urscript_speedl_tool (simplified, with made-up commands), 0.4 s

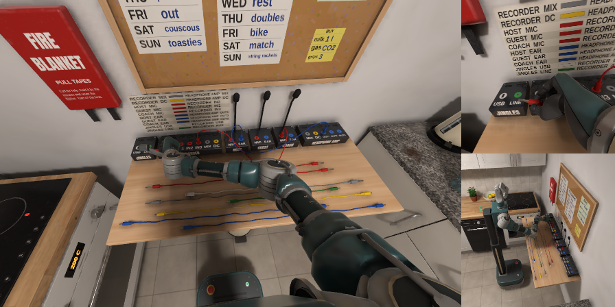R -303 559 458, -67 69 25, 20 -16 97, 1, tips 15 35 124, 17 58 126, 6 44 68, -10 42 60, -22 40 54. Base. Head -7 52. Camera 1541, 0 79 62, 100 0 0

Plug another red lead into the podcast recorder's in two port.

speedl(in_tool([0.032, -0.017, -0.065, 0.00, -0.14, -0.20]), a=5)
rq_move(255)
set_thumb([-0.003, -0.021, 0.010])
set_index([-0.006, 0.023, 0.013])
set_middle([0.000, 0.003, -0.007])
set_ring([0.000, 0.002, -0.006])
set_little([0.002, 0.002, -0.003])
set_base([0.000, 0.000, 0.000])
set_head([0.00, 0.00])
